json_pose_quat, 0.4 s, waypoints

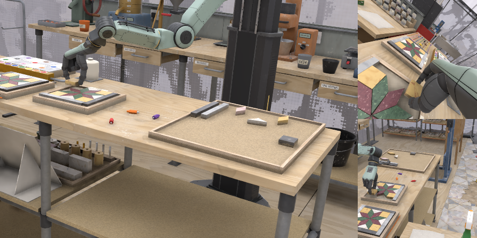R 717 -287 64, 1 -4 -100, 28 -96 4, 28, tips 19 24 148, 19 88 150, 8 54 76, -13 52 67. Base. Camera 1836 1290 535, -71 -63 -31, -68 73 8
{"arm": {"position": [0.717, -0.287, 0.064], "rotation": [0.021, 0.990, 0.142, 0.002], "gripper": 0.028, "thumb": [0.019, 0.024, 0.148], "index": [0.019, 0.088, 0.150], "middle": [0.008, 0.054, 0.076], "ring": [-0.013, 0.052, 0.067]}, "base": [0.000, 0.000, 0.000]}

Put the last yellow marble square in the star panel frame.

{"arm": {"position": [0.718, -0.285, 0.051], "rotation": [0.021, 0.989, 0.146, 0.002], "gripper": 0.013, "thumb": [0.020, 0.045, 0.144], "index": [0.023, 0.068, 0.146]}, "base": [0.000, 0.000, -0.001]}
